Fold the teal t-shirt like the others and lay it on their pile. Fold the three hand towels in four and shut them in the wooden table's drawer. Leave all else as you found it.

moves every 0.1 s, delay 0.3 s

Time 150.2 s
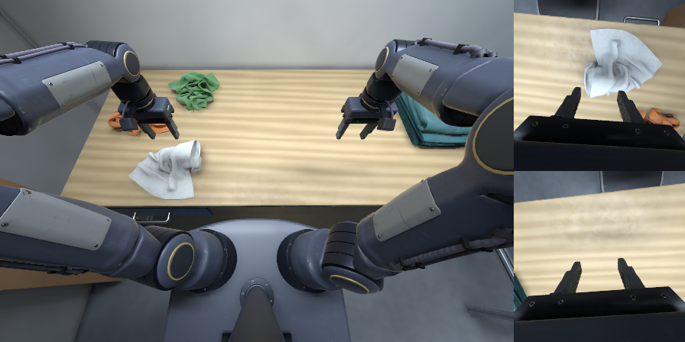C564 R570619336500600500400500501060e556528266 L432619338501600500400501501060e422532265 E500563

B499534499
B499527500
B499522500
B499518500
B500513500
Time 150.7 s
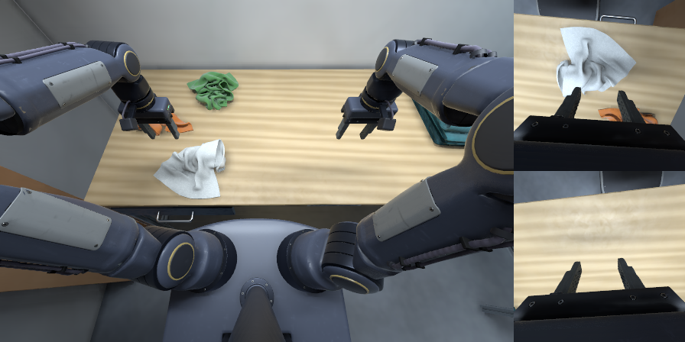C564 R570619336501600500400501501060e556528266 L432620338501600500400501501060e423532265 E500563

B500507500
hold
hold
hold
hold
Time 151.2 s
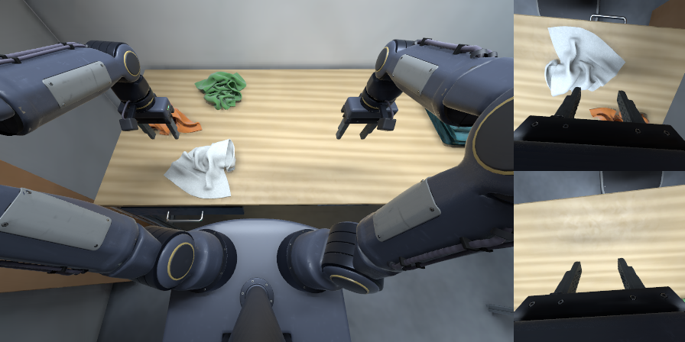C564 R570619336501600500400501501060e556528266 L432620338501600500400501502060e423532265 E500563

hold
hold
E501499
E511492
E528481
E537475
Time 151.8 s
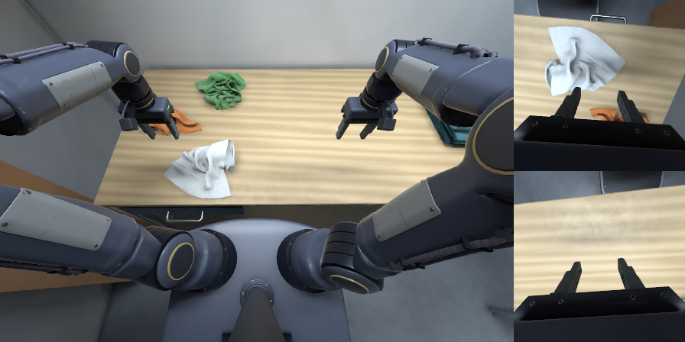C564 R570619336500600500400500501060e556528266 L432619338500600500400500501060e422532265 E500563

E531479
hold
hold
hold
hold
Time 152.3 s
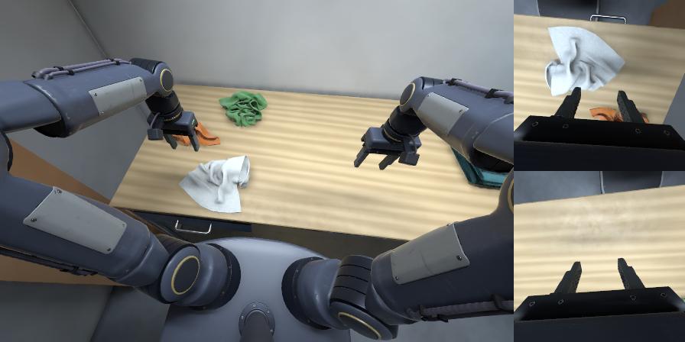C559 R582621326500600500401500513060e559530258 L445621344500600500401500514060e427534273 E507558

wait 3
B500507500
B500520501
B500534501
B500545501
B500555502
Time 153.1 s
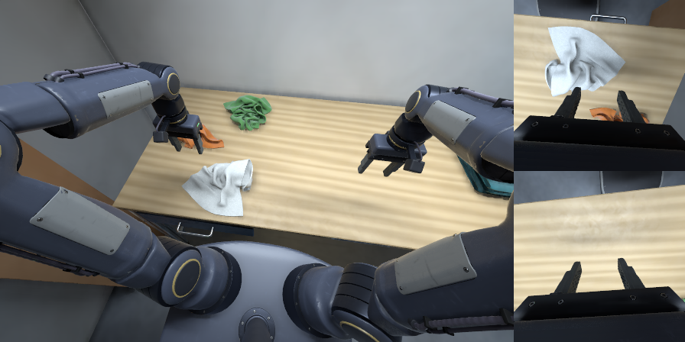C558 R584621323500600500401500516060e559530256 L448621345500600500401500516060e427534275 E509557

B500559502
B500559502
B500555502
B500546502
B500535501
